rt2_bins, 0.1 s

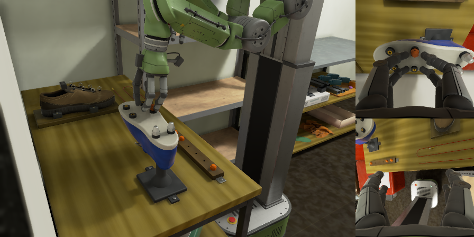R 344 -163 268, 37 32 -87, 0 -94 -34, 126, tips 18 -74 147, 18 74 147, -18 74 147, -18 -74 147. L 596 204 200, 18 1 -98, -3 100 0, 23, tips 19 20 147, 18 -19 147, -18 -19 146, -18 20 147. Base. Camera 872 878 538, -43 -77 -47, -88 47 2

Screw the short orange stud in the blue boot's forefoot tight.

0 128 128 128 128 128 128 0 128 128 128 128 128 128 128 128 128 128 128 128 127 131 128 128 128 170 210 128 128 128 128 128 128 128 128 128 128 128 128 128 128 128
